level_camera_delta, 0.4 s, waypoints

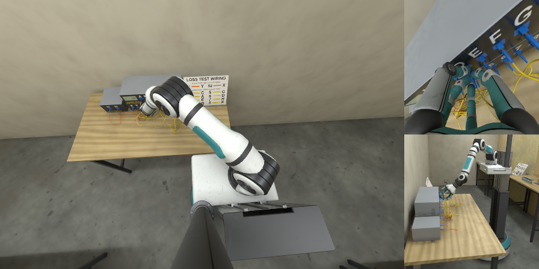R -330 797 635, -11 65 75, -2 76 -65, 32, tips 0 -18 146, 9 1 147, 17 22 141, -16 22 141, -9 1 147. Base. Camera 950, 0 91 41, 100 0 0

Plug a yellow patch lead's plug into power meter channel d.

R500500505530503502501t500500500i488500493m499499499r500500500l511499494 B500500500
